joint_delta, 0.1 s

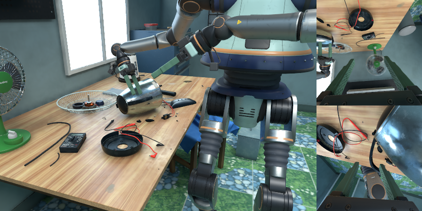R joints -55 22 68 82 84 -103 -156, -21 -503 152, 23 52 -82, -97 7 -22, 56. L joints 73 -7 -97 100 45 -40 36, 267 -283 327, 5 -81 -59, 100 6 -1, 80. Torso joints 335. Camera 983 -30 489, -88 -32 -34, -34 94 0

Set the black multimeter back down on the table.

R482476519574517482545500
